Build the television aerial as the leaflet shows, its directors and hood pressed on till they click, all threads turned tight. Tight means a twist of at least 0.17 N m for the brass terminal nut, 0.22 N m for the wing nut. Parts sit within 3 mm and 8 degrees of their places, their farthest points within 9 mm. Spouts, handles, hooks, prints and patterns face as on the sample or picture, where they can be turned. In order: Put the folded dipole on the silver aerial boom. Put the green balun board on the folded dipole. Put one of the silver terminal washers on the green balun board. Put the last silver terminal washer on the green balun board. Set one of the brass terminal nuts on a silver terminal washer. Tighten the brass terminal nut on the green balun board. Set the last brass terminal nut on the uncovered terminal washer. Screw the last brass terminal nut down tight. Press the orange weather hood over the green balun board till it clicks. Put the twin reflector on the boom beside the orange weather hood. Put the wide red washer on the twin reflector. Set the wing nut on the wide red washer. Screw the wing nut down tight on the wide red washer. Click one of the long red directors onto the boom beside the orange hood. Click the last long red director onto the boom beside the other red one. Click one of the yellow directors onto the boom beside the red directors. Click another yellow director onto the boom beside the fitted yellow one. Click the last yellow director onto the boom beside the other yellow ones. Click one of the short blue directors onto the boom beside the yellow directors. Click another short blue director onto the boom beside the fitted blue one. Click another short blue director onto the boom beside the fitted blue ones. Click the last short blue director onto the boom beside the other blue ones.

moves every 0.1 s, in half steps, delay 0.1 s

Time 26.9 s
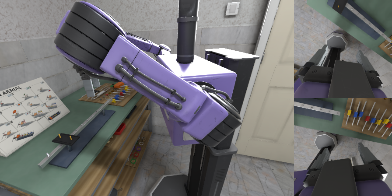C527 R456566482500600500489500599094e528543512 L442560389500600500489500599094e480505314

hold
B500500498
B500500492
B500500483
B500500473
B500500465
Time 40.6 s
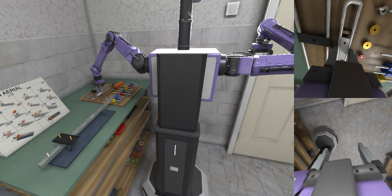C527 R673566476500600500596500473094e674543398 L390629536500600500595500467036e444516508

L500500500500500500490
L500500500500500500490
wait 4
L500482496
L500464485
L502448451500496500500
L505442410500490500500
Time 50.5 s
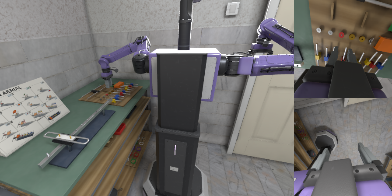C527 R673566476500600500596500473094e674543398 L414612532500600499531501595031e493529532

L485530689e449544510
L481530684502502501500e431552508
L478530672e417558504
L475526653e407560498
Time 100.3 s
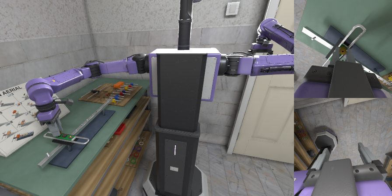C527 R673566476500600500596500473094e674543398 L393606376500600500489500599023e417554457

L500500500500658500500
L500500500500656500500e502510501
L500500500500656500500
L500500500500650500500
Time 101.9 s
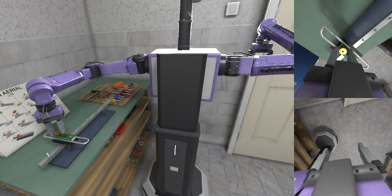C527 R673566476500600500596500473094e674543398 L393606376500600500591500541033e418556457

L500500500500344500500
L500500500500342500500e500496500
L500500500500342500500
L499500502502342501500
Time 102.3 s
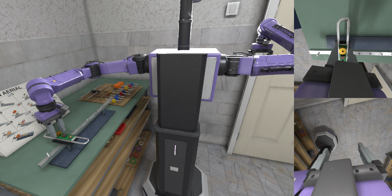C527 R673566476500600500596500473094e674543398 L393606376500600499532501595033e417555457

L499500502502342501500
L500500500500344500500
L500500500500344500500e501498498
L500500500500344500500
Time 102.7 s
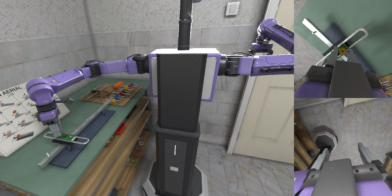C527 R673566476500600500596500473094e674543398 L393606376500600500451500587033e417553457

L500500500500342500500
L500500500500342500500
L500498500500342500500
L500500500500342500500e502498501
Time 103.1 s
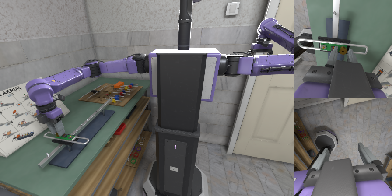C527 R673566476500600500596500473094e674543398 L393606376500600500402500522033e417553457

L500500500500344500500
L500500500500344500500
L500500500499350502500
L500498500499380502500
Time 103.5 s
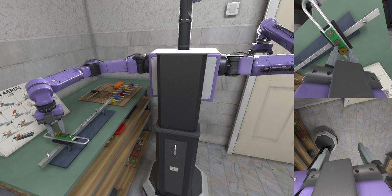C527 R673566476500600500596500473094e674543398 L393606376500600500418500443033e417552457

L500500500500418500500
L500500500500456500500
hold
hold
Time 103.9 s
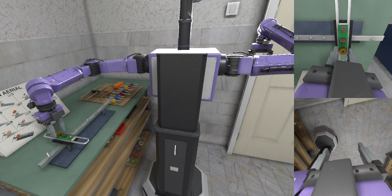C527 R673566476500600500596500473094e674543398 L393606376500600500459500409033e417551457

L500498500500498500467
hold
hold
hold
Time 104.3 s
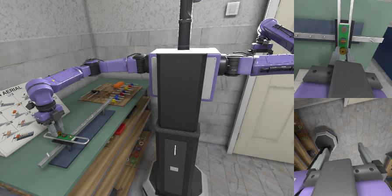C527 R673566476500600500596500473094e674543398 L393606376500600500462500407023e417551457

L499498502500508500500
L499498502500546500500
L499498502500592500500e503508499
L499500502500630500500
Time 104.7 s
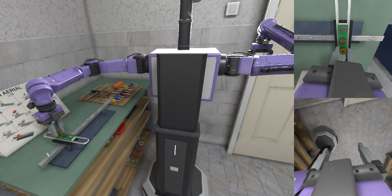C527 R673566476500600500596500473094e674543398 L393606376500600500453500412023e417551457

L499500502500648500500
L499500502500654500500
L499500502500656500500
L499500502500656500500e502508501
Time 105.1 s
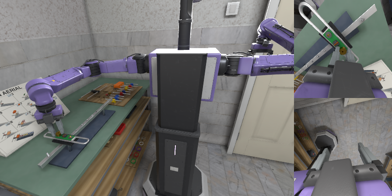C527 R673566476500600500596500473094e674543398 L393606376500600500405500469023e417552457

L499500502500658500500
L501500503500658500500
L501500503500658500500
L501500503501658498500e502510501
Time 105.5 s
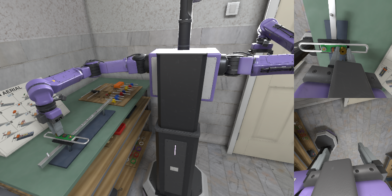C527 R673566476500600500596500473094e674543398 L393606376500600500413500550023e417553457

L501500503501658498500
L502500501501658498500
L502498501501656498500
L502500501500656500500
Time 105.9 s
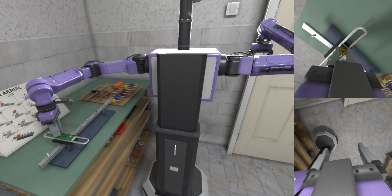C527 R673566475500600500596500473094e674543398 L393606376500600500479500598023e417554457

L502500501500656500500e502510501
L502498501500658500500
L502498501500658500500
L502498501500658500500
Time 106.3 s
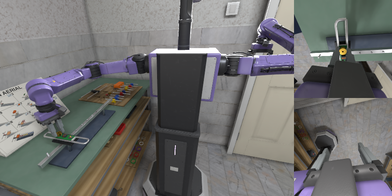C527 R673566475500600500596500473094e674543398 L393606376500600500558500581023e417555457

L502500501500652500500e501508498
L500498500500620500500
L500498500500582500510
L500498500500544500500
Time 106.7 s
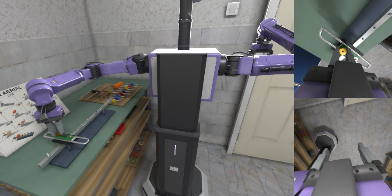C527 R672566476500600500596500473094e674543398 L393606376500600500598500520023e418556456

hold
hold
hold
hold
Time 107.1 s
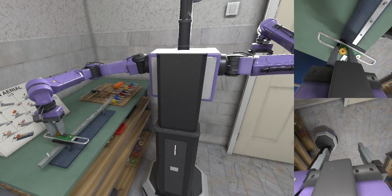C527 R673566476500600500596500473094e674543398 L393606376500600500600500506033e418556456

L502500501500454500500
L502500501500406500500
L500500500500366500500e500494504
L500500500500350500500
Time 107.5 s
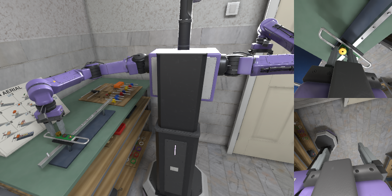C527 R673566476500600500596500473094e674543398 L393606376500600500595500532033e418556456

L500502500500346500500
L500500500500344500500e500498500
L500502500500344500500
L500500500500342500500
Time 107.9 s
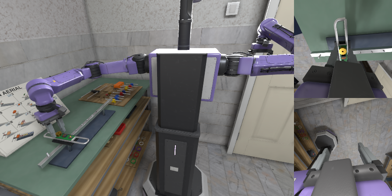C527 R673566476500600500596500473094e674543398 L393606376500600500542500591033e417555457

L500500500500342500500
L500500500500342500500
L499500502500344500500e500496500
L500500500500344500500
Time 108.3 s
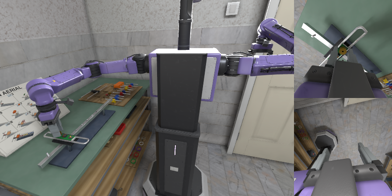C527 R673566476500600500596500473094e674543398 L393606376500600500460500592033e417554457

L499500502500344500500
L500500500500342500500
L500500500502342501500
L500498500500342500500e501498498
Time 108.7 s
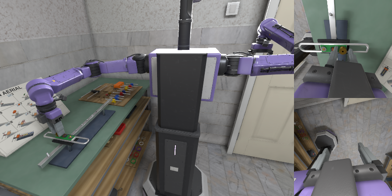C527 R673566476500600500596500473094e674543398 L393606376500600500405500532033e417553457

L500498500500342500500
L500500500500342500500
L500500500500344500500
L500500500500350500500
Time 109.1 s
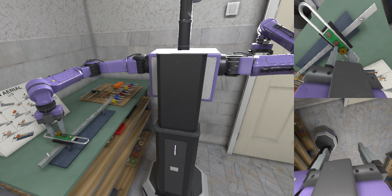C527 R673566476500600500596500473094e674543398 L393606376500600500413500451033e417552457

L500500500500380500500
L500500500500418500500
L500500500499456502500
hold
